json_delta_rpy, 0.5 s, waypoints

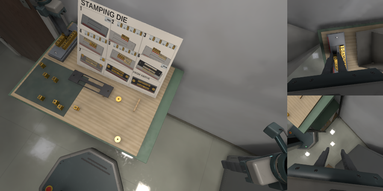R 511 -475 206, 0 1 -100, 61 -79 0, 50. L 725 393 64, 0 -12 -99, 5 -99 12, 15. Base. Camera 381 -155 717, 35 7 -94, 46 -88 10

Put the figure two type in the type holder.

{"right": {"position": {"x": 0.2, "y": -0.6, "z": -0.4}}, "left": {"position": {"x": -4.6, "y": -3.3, "z": -6.0}, "rotation": {"roll": 6.8, "pitch": 0.2, "yaw": 0.2}, "grip": 0.00}, "base": {"forward": -0.1, "left": 0.2, "turn_left": 0.0}}
